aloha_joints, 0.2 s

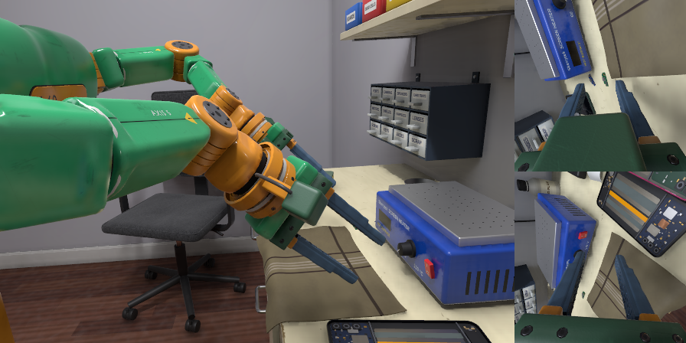R joints 76 48 -91 118 33 -60 -22, 478 -96 817, 70 22 -68, -64 -20 -74, 42. L joints 103 50 -124 118 33 -45 -6, 479 134 815, 70 -19 -69, -67 18 -72, 43. Torso joints 680. Camera 362 -443 1017, 2 96 -26, 100 -3 -6
[1.797, 0.864, -2.166, 2.056, 0.580, -0.788, -0.109, 0.54, 1.329, 0.829, -1.596, 2.052, 0.570, -1.040, -0.382, 0.53, 0.680]

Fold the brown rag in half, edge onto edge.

[1.800, 1.066, -2.204, 2.216, 0.487, -0.695, -0.243, 0.58, 1.349, 0.996, -1.660, 2.209, 0.568, -0.919, -0.458, 0.56, 0.679]
